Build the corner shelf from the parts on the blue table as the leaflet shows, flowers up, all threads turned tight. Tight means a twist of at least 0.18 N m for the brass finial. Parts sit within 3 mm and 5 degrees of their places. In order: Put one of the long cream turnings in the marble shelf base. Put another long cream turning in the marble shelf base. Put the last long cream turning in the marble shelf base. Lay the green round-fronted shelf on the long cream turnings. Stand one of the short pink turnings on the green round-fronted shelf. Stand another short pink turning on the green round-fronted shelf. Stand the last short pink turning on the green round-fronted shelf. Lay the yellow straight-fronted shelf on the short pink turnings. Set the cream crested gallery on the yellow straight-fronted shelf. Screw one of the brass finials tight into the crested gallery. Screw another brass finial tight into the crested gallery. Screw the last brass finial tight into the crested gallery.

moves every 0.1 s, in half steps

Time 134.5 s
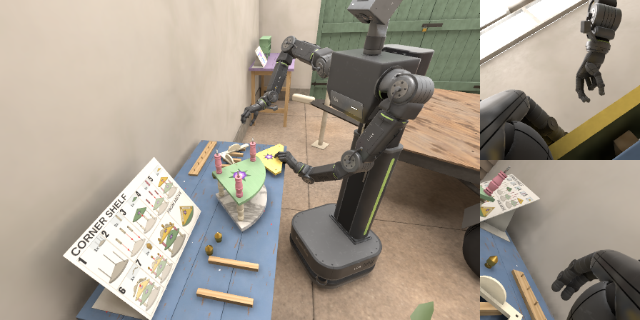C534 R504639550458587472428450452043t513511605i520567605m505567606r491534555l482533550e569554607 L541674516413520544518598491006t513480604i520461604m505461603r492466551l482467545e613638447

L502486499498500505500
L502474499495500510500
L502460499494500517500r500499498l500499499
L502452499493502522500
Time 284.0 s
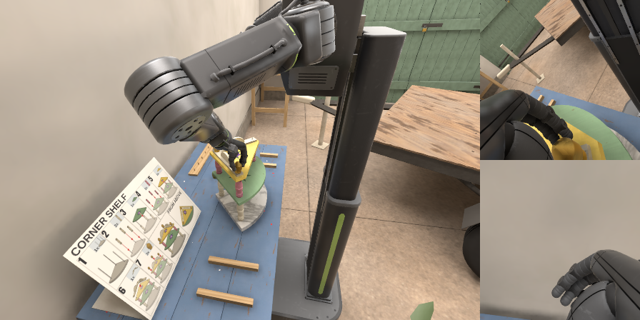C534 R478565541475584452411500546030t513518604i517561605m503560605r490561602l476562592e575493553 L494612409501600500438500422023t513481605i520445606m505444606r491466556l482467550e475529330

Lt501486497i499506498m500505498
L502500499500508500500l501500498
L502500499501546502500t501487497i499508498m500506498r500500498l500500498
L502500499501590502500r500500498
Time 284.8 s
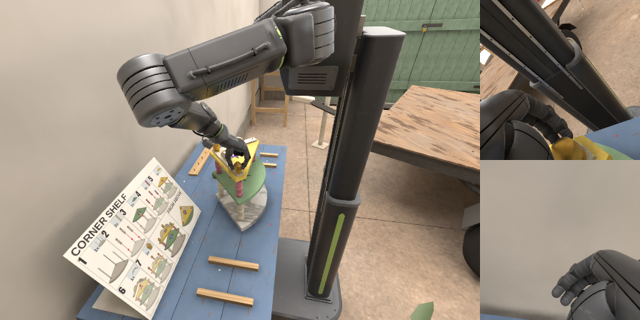C534 R478565541476585452411500546030t513518604i517561605m503560605r490561602l476562592e575492553 L494612409500600500400500492021t514479605i520446605m505445605r492466551l482467546e464530348

L503498501500642500500e454490636
L503498501500642500500t498487496r500499498l500500498e461468653
L503498501500642500500e470448667
L502498499498642501500
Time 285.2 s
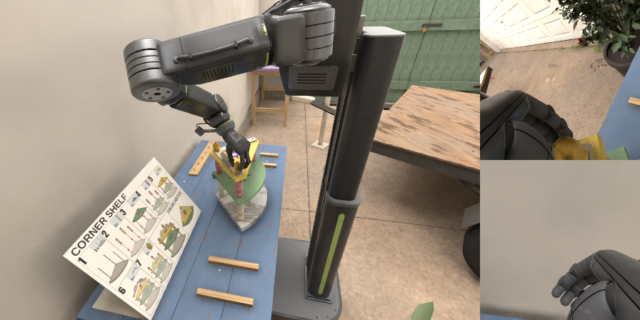C534 R478565541476585453411500546030t513518604i517561605m503560605r490561602l476562592e575492553 L494612409500600501427500568021t515479604i521446606m505446605r492466548l482466544e457526372

L502498499498642501500e499466643
L504498500499644503500t497487497i498508498r500499499l500499500e514462648
L504498499501644502500
L504498499500636500500e524482604
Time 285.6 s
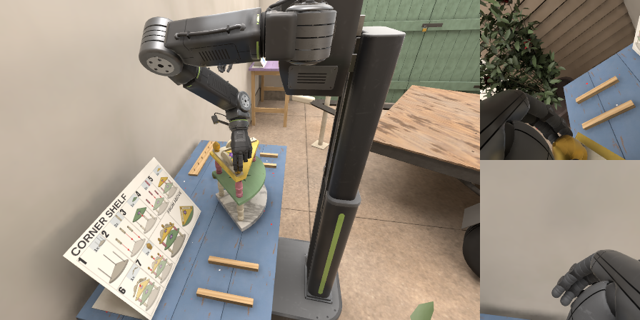C534 R478565541476585452411500546030t513518604i517561605m503560605r490561602l476562592e575492553 L494612409500600500502500600021t515478604i520445606m505445605r492465547l482465543e458519396

L504498499500602500500
L504498499500558500500t497491498i499507498m500504499
L504498499500506500500t499497499i500503499m500502499
L504500499500462500500t500501500i500500499m500500499
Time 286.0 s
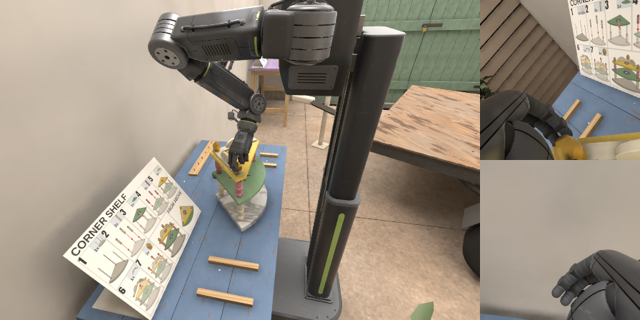C534 R478565541475584452411500546030t513518604i517561605m503560605r490561602l476562592e575492553 L494612409501600500544500590021t515478604i521444606m505444606r492465547l482465543e460518404

L504500499500422500500t500502500i500499500m500499500e489504457
L504500499501394502500t501502500i499498500m500499500
L501498497501378502500t500503500i499498500m500498500
L501498497500372500500t500504500i499496500m500496500
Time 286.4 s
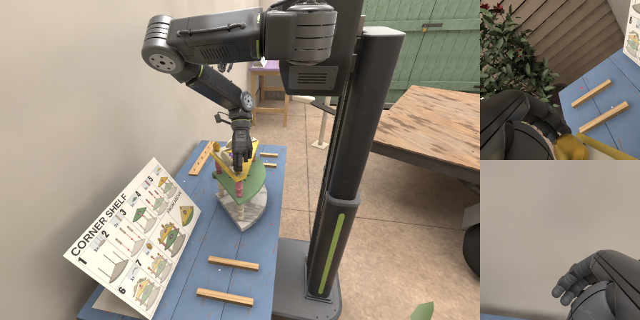C534 R478565542475584452411500546030t513518604i517561605m503560605r490561602l476562592e575492553 L494612409500600500490500600026t515480604i520441606m506442605r492465547l482465543e458519394

L501500497500370500500t500502500e490514391
L501500497500370500500t499501500i500497500r500500501l500501501
L499500498502370499500i500499500r500501505l500502504
L499500498502370499500l500501503e518530359
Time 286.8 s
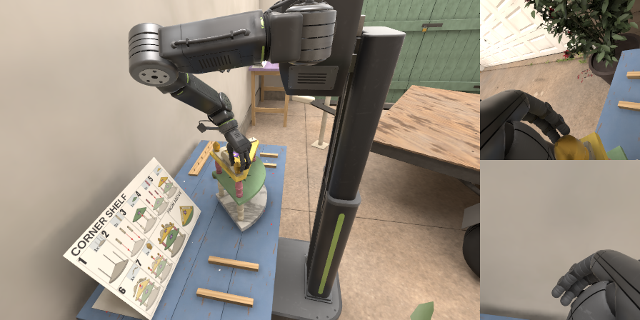C534 R478565541475584452411500546030t513518604i517561605m503560605r490561602l476562592e575492553 L494612409500600500424500565032t514483604i520438606m506439606r492465549l482466544e456522375

L500500496502372499500t499500500i500501500r500501503e534544351
L500500496500370500500t499500500r500500502l500500501
L502500495500370500500r500500502l500500501
L502500495500370500500
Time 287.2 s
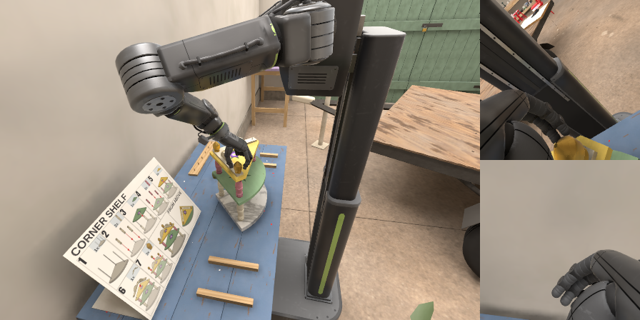C534 R478565541475584452411500546030t513518604i517561605m503560605r490561602l476562592e575492553 L494612409500600499400500494032t513483604i520439606m506439606r492466553l482467547e462527351

L503500497502370499500r500500502l500500501e570516378
L501500497502376499500t500497500i500505500m500503500r500501502l501501503
L503498497502406499500t500495500i500507500m500506500
L503498497504440499500i500507500
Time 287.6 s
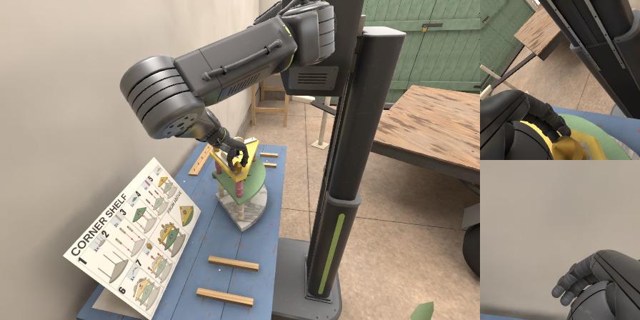C534 R478565541475584452411500546030t513518604i517561605m503560605r490561602l476562592e575492553 L494612409500600499428499430026t513481604i520442606m506441606r492466555l482467549e473529333

Lt500496500i500507500m500506500
L503500501503488501500t500499500i500503499m500502499
Lt501494498i499505498m500503498r500499499l500500499
L502500499t501489497i499506498m499505498r500500498l500500498
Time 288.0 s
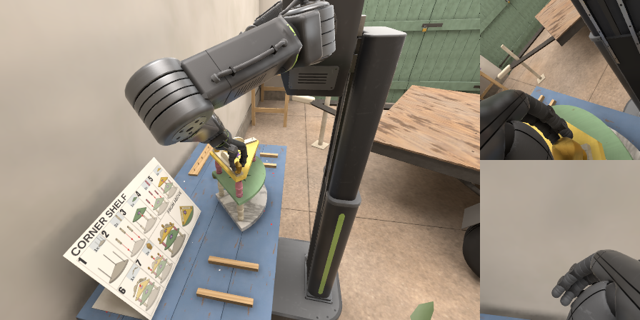C534 R478565541475584452411500546030t513518604i517561605m503560605r490561602l476562592e575493553 L494612409501600500438501422023t513480605i520446606m506444606r492467555l482468550e476529330

Lt501486496i499506498m499505498r500500497
Lt501487497l501500498
L502500499500526500500i499507498m500505498r500500498l501500498
L502500499498570501500r500500498
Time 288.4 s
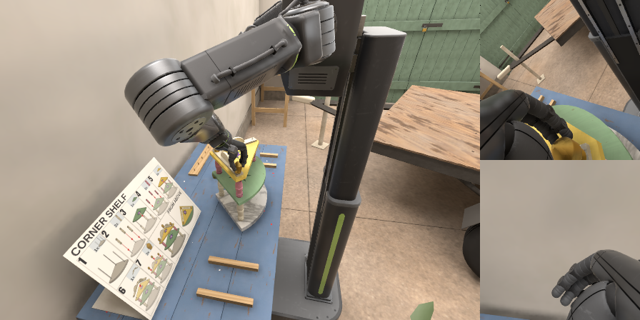C534 R478565541475584452411500546030t513518604i517561605m503560605r490561602l476562592e575492553 L494612409500600500435500424021t513479604i520446605m505445605r492467552l483467547e475529330

L502500499500610500500r500500498l500500498
L502498499500632500500e434502605
L502498499499638498500r500500498l500500498
L502498499500640500500e441494628
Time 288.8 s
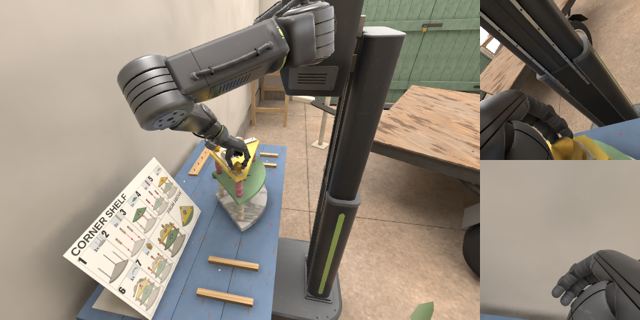C534 R478565541476585452411500546030t513518604i517561605m503560605r490561602l476562592e575493553 L494612409500600500402500482021t514479604i521446605m505445605r492467550l483467545e465530345

L503498501500642500500
L503498501500642500500t499488497r500499498l500499499e456476646
L503498501500642500500e464456663
L503498501498642501500e477452662
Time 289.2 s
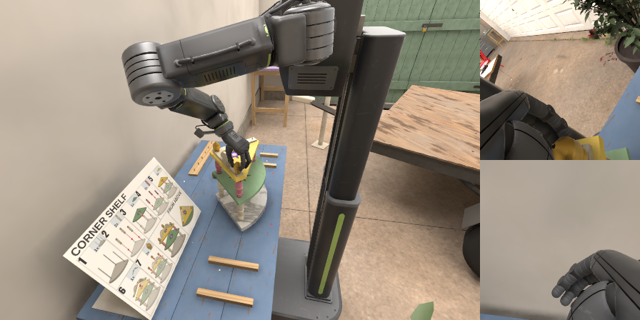C534 R478565541476585453411500546030t513518604i517561605m503560605r490561602l476562592e575492553 L494612409501600501420500560021t515479604i521446606m505445605r492466548l482467544e458527368

L503498501498644501500t497488497i498507498m500504499r499499499l500499499e492460652
L504498500499644503500e507464647
L504498500501642502500e517462639
L504498499500642500500e523480613
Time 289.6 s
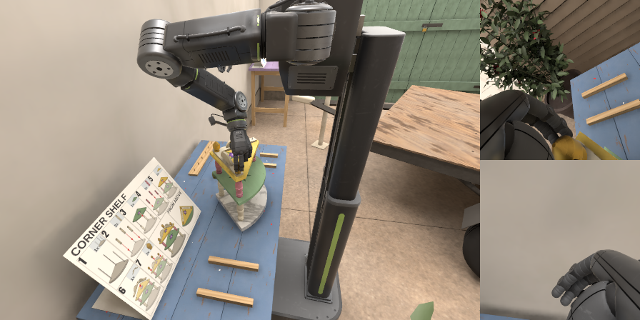C534 R478565541476585452411500546030t513518604i517561605m503560605r490561602l476562592e575492553 L494612409500600501481500598021t515478604i521445606m505445605r491465547l482466543e457520393

L504498499500620500500t496489497i498509497r500499499l500499500
L504498499500582500500
L506498498501532502500t498495499i499505499m500503499
L506498498501484502500t501500500i500501500m500501500r500501500l500501500
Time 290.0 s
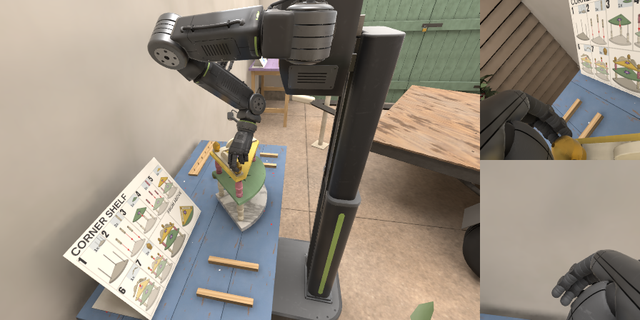C534 R478565541476584452411500546030t513518604i517561605m503560605r490561602l476562592e575492553 L494612409501600500544500590021t514478604i520444606m505444605r491464547l482465543e460518404

L506498498500442500500t501501500i500499500m500499500e491500471
L504500499500406500500t501502500i500499500m500499500
L502500499500384500500t500502500i500498500m500498500
L501500497500374500500t500503500i500498500m500497500
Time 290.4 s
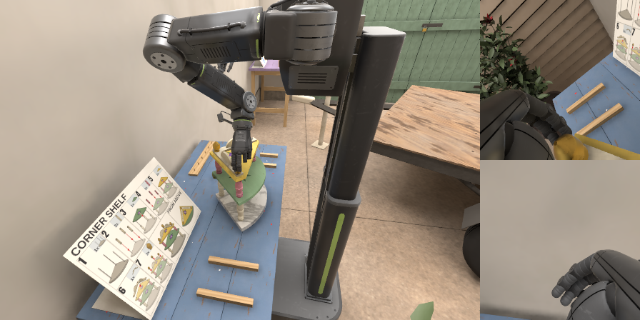C534 R478565542475584452411500546030t513518604i517561605m503560605r490561602l476562592e575492553 L494612409500600500500500600025t515480604i521442606m505442606r492466547l481466543e458519396

L501500497500370500500i499497500e487514396
L500500496500370500500i499496499m500497499r500500501l501500501
L499500498500370500500t499501500i499498499r500501503l501502502
L501500497502370499500t498500500m500499500r500501506l501501504e512526365
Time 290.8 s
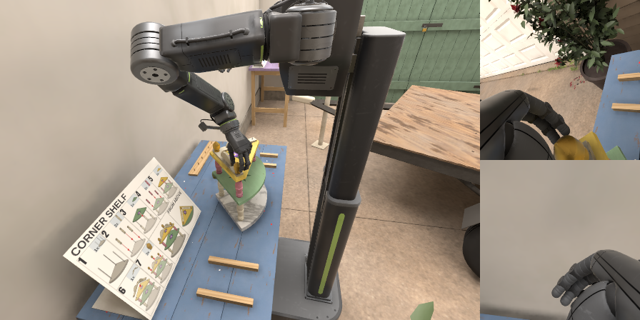C534 R478565541475584452411500546030t513518604i517561605m503560605r490561602l476562592e575492553 L494612409500600500438500578031t515482604i520438606m505439605r492466548l482466543e456522377

L501500497502370499500t498500500e527540349
L500500496502370499500
L500500496500370500500r500500502l500500501
L502500495500370500500r500500502l500500501
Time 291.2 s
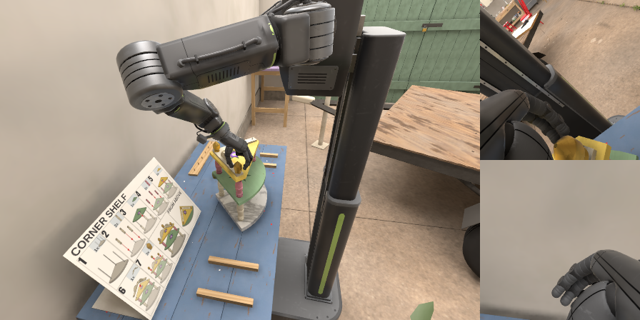C534 R478565541475584452411500546030t513518604i517561605m503560605r490561602l476562592e575492553 L494612409500600500400500504031t513482604i520438605m505439605r492467553l482467547e461527353

L501500497500370500500l500500501e566518373
L501500497502370499500i500501500l500500501
L503498497502388499500t500496500i500504500m500505500r500500501l500500502
L503498497504422499500
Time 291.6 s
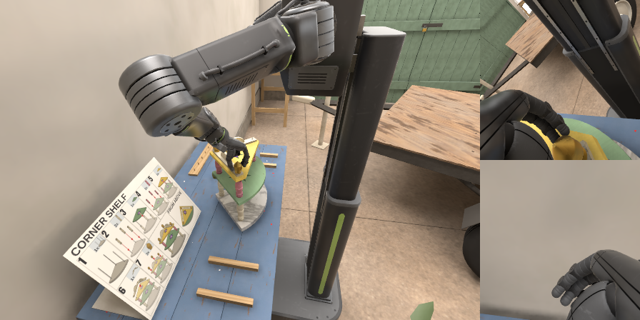C534 R478565541475584452411500546030t513518604i517561605m503560605r490561602l476562592e575492553 L494612409500600499424499435030t513482604i520440605m505440606r492467555l482467548e472529334

L504498499504456499500t500496500i500504500m500506500
Lt500496500i500504500m500506500
Lt500501500i500504500m500500499
Li500504500
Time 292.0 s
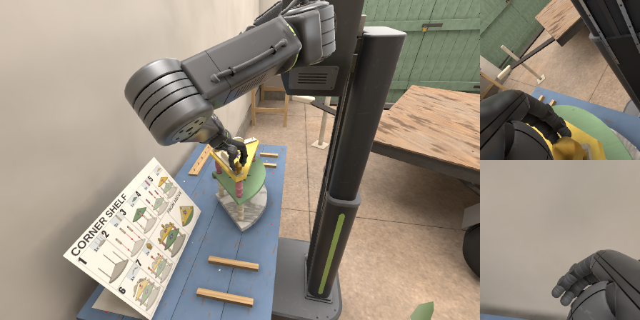C534 R478565541475584452411500546030t513518604i517561605m503560605r490561602l476562592e575492553 L494612409501600500438501422023t513480605i520444605m505444606r492467555l482467550e476529330

Lt500498500i501500500m500503499
Lt500491498i500501499m500506499r500499499
Lt501488498i499502499m500507499r500500498l501500498
Lt501491498m500504499r500500497
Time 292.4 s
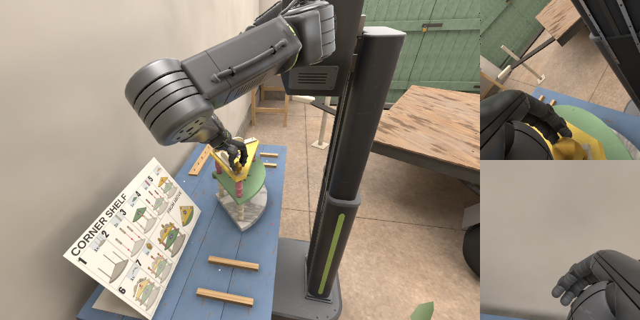C534 R478565541475584452411500546030t513518604i517561605m503560605r490561602l476562592e575492553 L494612409501600501438501422022t513479605i520445605m505445605r492466555l482467549e476529330

L503500497t501491498m500505498
L503500497498500501500i500503499r500500498l500500498
Lr500500498l500500498
Lm500506498r500500498
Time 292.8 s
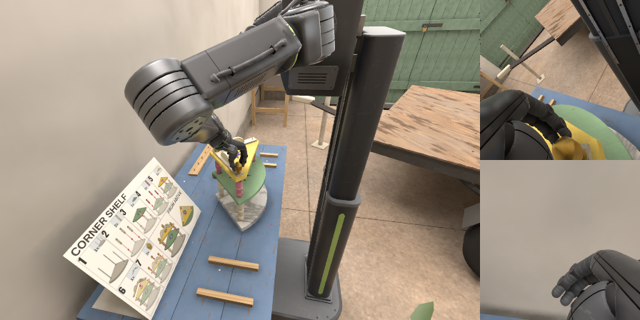C534 R478565541475584452411500546030t513518604i517561605m503560605r490561602l476562592e575492553 L494612409501600500438501422021t513479604i520445605m505445605r492467552l482467547e476529330

Lr500500498l500500498
hold
Lt500490498r500499498l500499498
L501500497500508500500t501488497i499504499m500507497
L501500497501546502500t501487497r500499498
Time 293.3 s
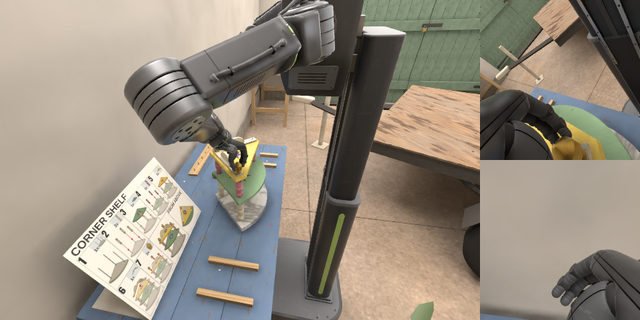C534 R478565541475584452411500546030t513518604i517561605m503560605r490561602l476562592e575492553 L494612409501600500435500424021t513479604i520445605m505445605r492466549l482466544e475529330

L501500497501590502500l500499499
L501500497500622500500t500492498i500503500m500506498r500499499e438504593
L501500497499636498500t500491498
L502500499499640498500t501490498m500507498e439502623
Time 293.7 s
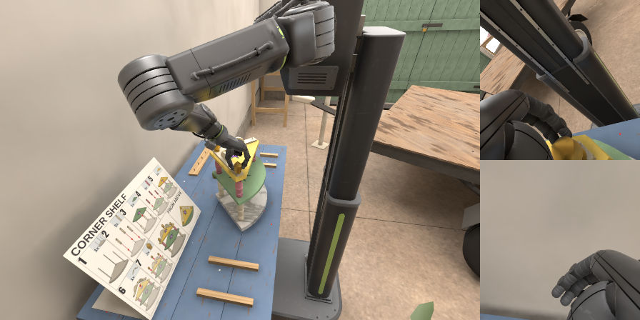C534 R478566542475584452411500546030t513518604i517561605m503560605r490561602l476562592e575492553 L494612409500600500402500482021t512479604i520445605m505445605r492465548l482465543e467530343

L504500499500642500500t501488497i499504499r499499499e446498631
L504500499500642500500m499508498e453488639
L502500499500642500500m499507498e460468651
L502500499500642500500t499487497e470452662
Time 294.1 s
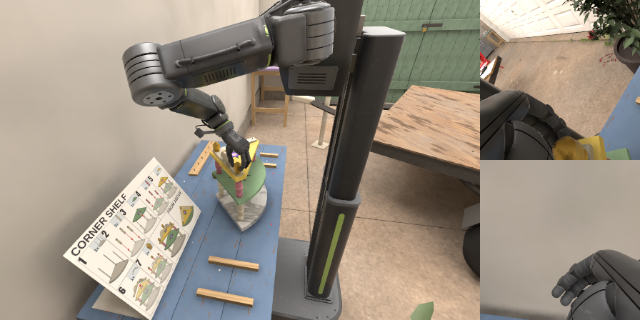C534 R478565541476585452411500546030t513518604i517561605m503560605r490561602l476562592e575492553 L494612409501600501421500561021t515479605i520445605m505446605r491464547l482465543e458528365

L501500497500642500500e485454655
L501500497499642503500
L502500499499640503500e511456645
L501500497501640502500t496488497i500505499
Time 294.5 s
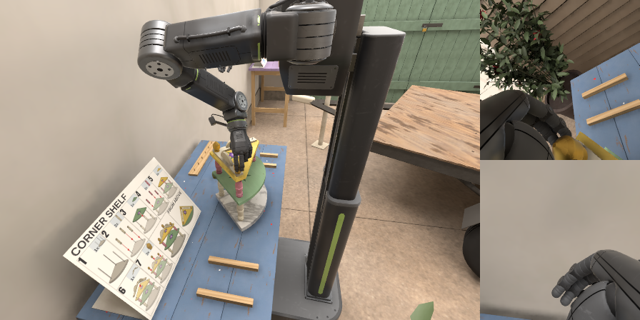C534 R478566541476584452411500546030t513518604i517561605m503560605r490561602l476562592e575492553 L494612409501600500492500600020t515478605i520444605m504446605r491464547l482465543e457521390

L501500497500634500500e523484602
L504498499500602500500
L504500499500558500500t498491498i499504499m500505498
L504500499503506501500t500497499i500501499m500502499
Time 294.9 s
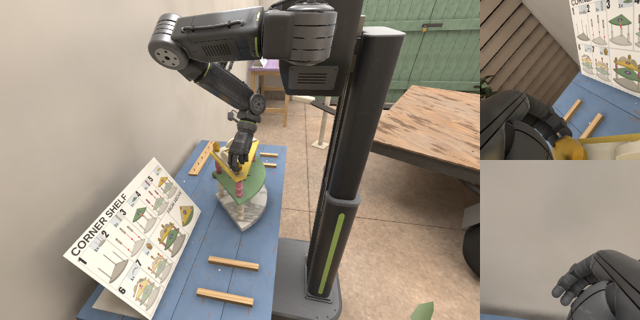C534 R478565541475584452411500546030t513518604i517561605m503560605r490561602l476562592e575492553 L494612409501600499544500590021t513478605i520445605m504445606r491464547l482465543e460519403

L504500499503462501500t501501500i500499500m500500499
L504500499500422500500t500502500i500499500m500499500e486498456
L503500497500394500500t500502500i499498500m500499500
L501500497500378500500t500503500i499498500m500498500
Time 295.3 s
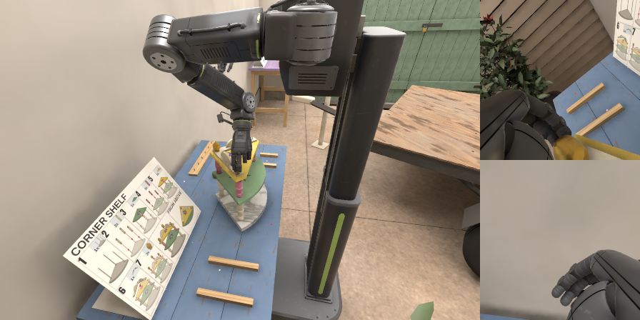C534 R478565542475584452411500546030t513518604i517561605m503560605r490561602l476562592e575492553 L494612409500600500500500600025t513481605i520442605m504444605r491464547l482465543e458519397

L501500497500372500500t501504500i500496500m500496500
L501500497500370500500t500503500i500497500m500496500r500500501l500500501e490512391
L501500497500370500500t500501500m500496500r500500503
L499500498500370500500t499499500r500501503l500502504
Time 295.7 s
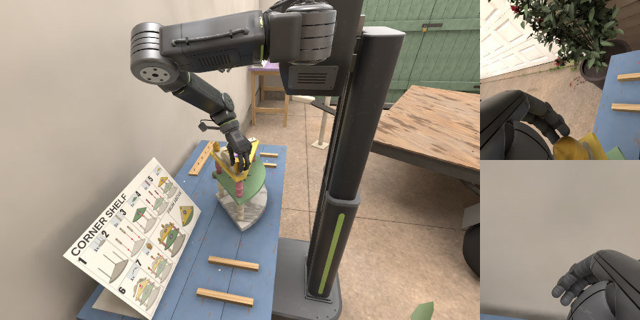C534 R478565541475584452411500546030t513518604i517561605m503560605r490561602l476562592e575492553 L494612409500600500431500572032t514483605i520439605m505439605r491465549l481465544e456521380

L502500499502370499500t499499500m501499500r500502505l500501503e519532354
L501500497502370499500r500501504l501502503e534542345
L500500496500368500500r500500503l501501503
L500500494500368500500r500500502
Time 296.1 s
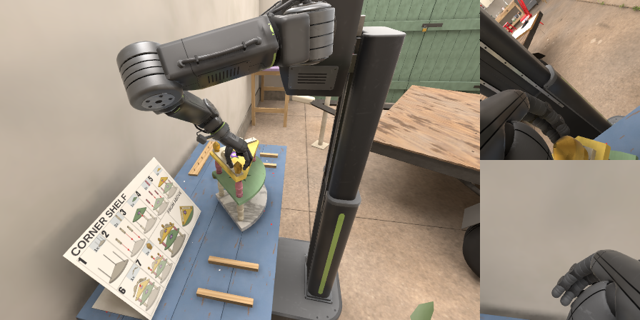C534 R478565541475584452411500546030t513518604i517561605m503560605r490561602l476562592e575492553 L494612409500600500400500504031t513483605i520439605m505439605r491466553l482468548e460527356

L500500496500370500500r500500502
L501500497500370500500l500500501e568514379
L501498497502376499500t500497500i500503500m500503500r500500501
L503498497502404499500t500495500i500505500m500505500
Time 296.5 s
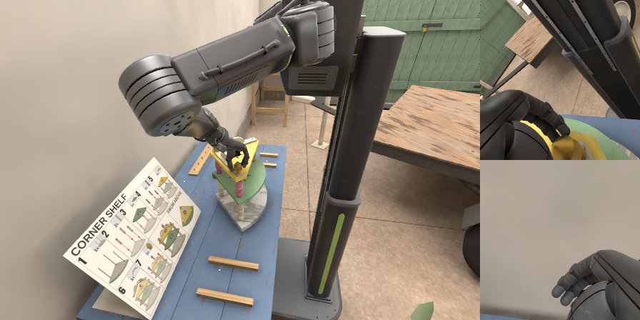C534 R478565541475584452411500546030t513518604i517561605m503560605r490561602l476562592e575492553 L494613409500600499419499442030t513482605i520439605m506439605r491466555l482468549e471529336

L504498499504438500500t500495500i500505500m500505500
L504498499503470501500t500495500i500505500m500505500
Lt500500499i500505500m500501500
Lt501496499i500501500m500502499
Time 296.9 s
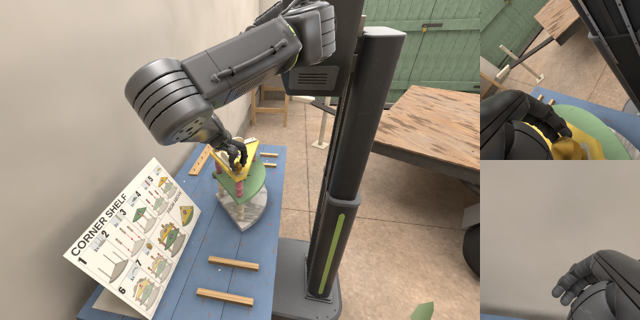C534 R478565541475584452411500546030t513518604i517561605m503560605r490561602l476562592e575493553 L494612409500600500438500422024t512480605i520444606m506443606r491466555l482468550e475529330

L502500499t501491498i499503499m500504498r500500499l500499499
Lt501490498r500500497l501500498
Ll501499498
L502500499500524500500t501490498i499504499m499505499l501499498
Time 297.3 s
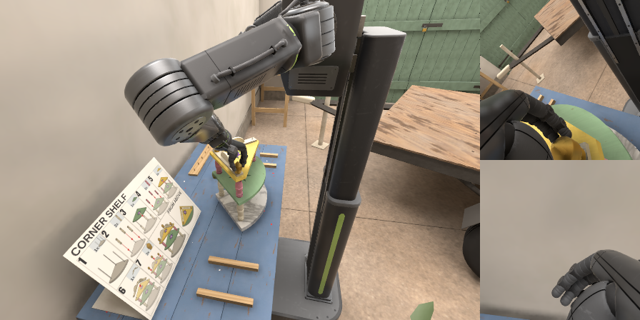C534 R478565541475584452411500546030t513518604i517561605m503560605r490561602l476562592e575492553 L494612409500600500437500422022t512478604i520444605m506443605r491466553l482467548e476529330

L502500499500568500500r500500498l501500498
L502500499500608500500r500500498l500500498
L502500499500632500500i500505498m500505498r500500498l500500498e434502605
L503498501500640500500t500489497i500506498r500500498l500500498
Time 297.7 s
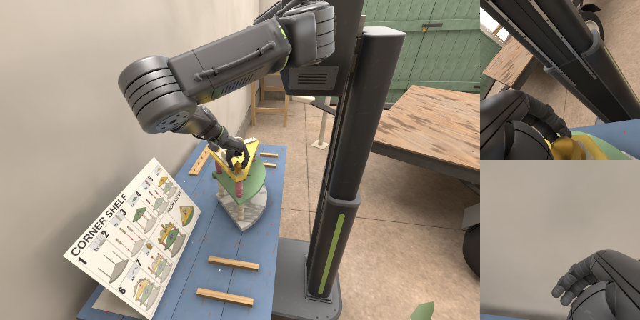C534 R478565541475584452411500546030t513518604i517561605m503560605r490561602l476562592e575492553 L494613409500600500407500462021t513478604i520445605m505444605r492466551l482467545e468530340

L502498499500642500500t500487497m501505498r500499498
L504498499499642498500r500499498l500499498e452500631
L504498499500642500500t499487497r500499498e456476646
L504498500498642501500e462454663
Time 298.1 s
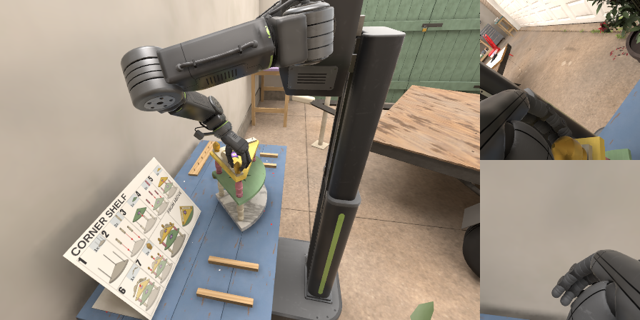C534 R478565541476585452411500546030t513518604i517561605m503560605r490561602l476562592e575492553 L494613409500600501415500552021t514478605i520445605m506445605r492465548l482466543e459529361

L504498499498642501500e476448667
L504498499498642501500
L504498499498642501500e506464643
L503498497501642502500t497488497r500499499l500499500e516460637
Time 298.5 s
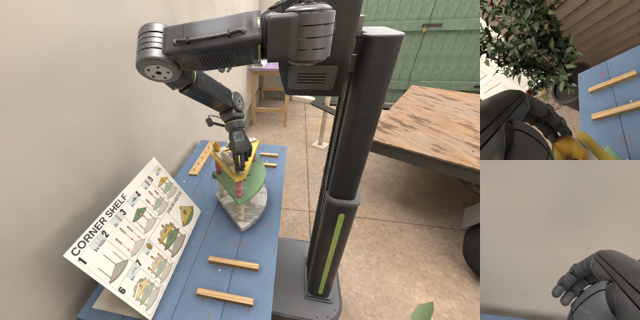C534 R478566542476584452411500546030t513518604i517561605m503560605r490561602l476562592e575492552 L494613409501600500481500598021t515477605i521444605m506444605r492465548l482466543e457522387

L503498497501642502500e522474618
L503498497500620500500
L503498497498582501500
L503498497500530500500t498494498i499503499m500503499
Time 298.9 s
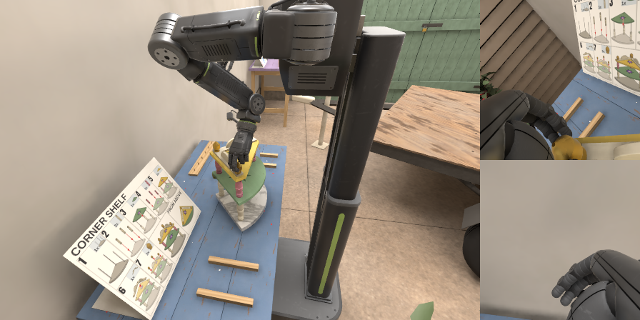C534 R478565542475584452411500546030t513518604i517561605m503560605r490561602l476562592e575492553 L494613409501600500541500591021t514477605i521444605m506444605r492464547l482465543e460518403

L503498497501484502500t500501500i500501500m500501500e496510484
L503500497500440500500t500501500i500499500m500499500e488504462
L503500497500406500500t500502500i500499500m500499500
L501500497500384500500t500502500i500498500m500498500
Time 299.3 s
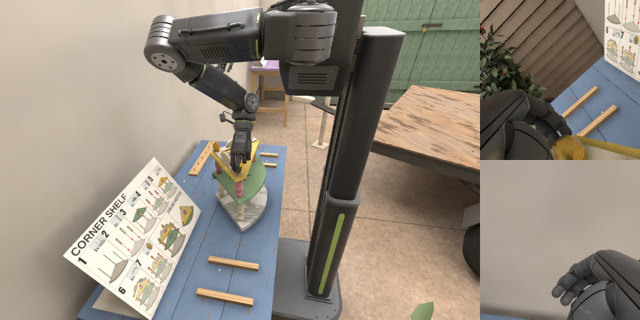C534 R478565541475584452411500546030t513518604i517561605m503560605r490561602l476562592e575492552 L494612409501600500509500600025t514480605i521443605m506443605r492464547l482465543e459519399

L501500497500374500500t501502500i500497500m500497500e485512407
L501500497500370500500t501503500i500497500m500497500
L501500497500370500500t500502500r500500501l500500501
L499500498500370500500r500501503l500502502e500512385
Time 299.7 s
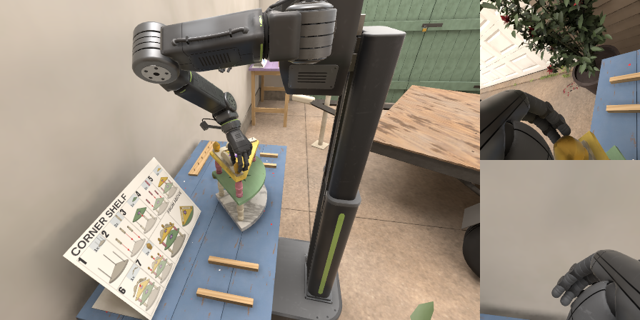C534 R478566541475584452411500546030t513518604i517561605m503560605r490561602l476562592e575492553 L494612409500600500438500579031t515483605i521439605m506440605r492464547l481465543e456521382

L501500497500370500500t499500500m500499500l500501502e511522368
L501500497500370500500t498500500i499500500r500503503l501502504e526538352
L501500497500370500500r500501505l500500503
L500500496500368500500
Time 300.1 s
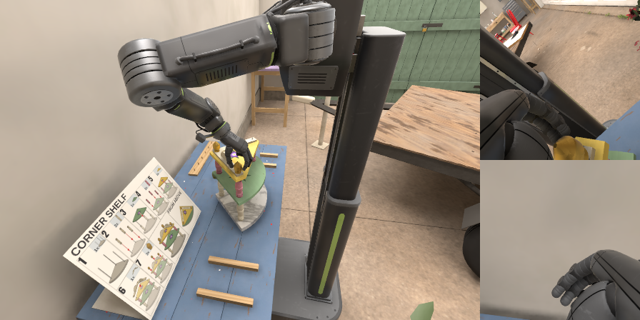C534 R478565541475584452411500546030t513518604i517561605m503560605r490561602l476562592e575492553 L494613409500600499401500514031t513483605i520439605m506439605r492467552l482467547e459526359

L500500496500368500500l500500501
L501500497502368499500r500500502l501501503e569520370
L501500497503370501500
L503498497502388499500t500494500i500505500m500506500
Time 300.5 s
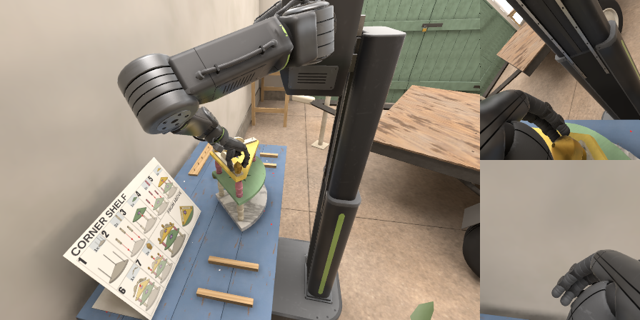C534 R478565541475584452411500546030t513518604i517561605m503560605r490561602l476562592e575492553 L494613409500600499419499441031t513483605i520439605m506439605r492466555l482467550e469529338

L503498497502422499500
L504498499502456499500t500494500i500505500m500506500
Lt500499500i500505500m500501500
Lt501495499i500501500m499503499
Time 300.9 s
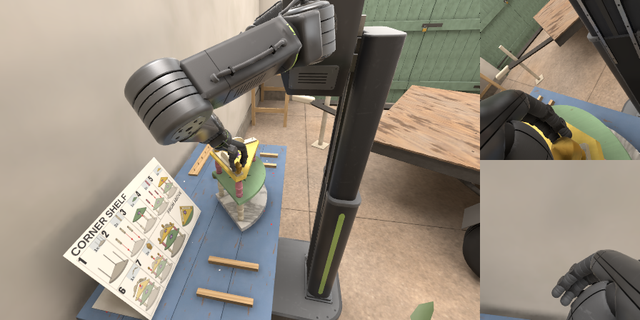C534 R478565541475584452411500546030t513518604i517561605m503560605r490561602l476562592e575492553 L494613409501600500437500422023t512480605i520445606m506443606r492466555l482467550e475529330

Lt501490497i500502499m499505498r500500498l500500498
hold
Li499503499r500500497l501500498
L502498499500506500500t501491498l501500498
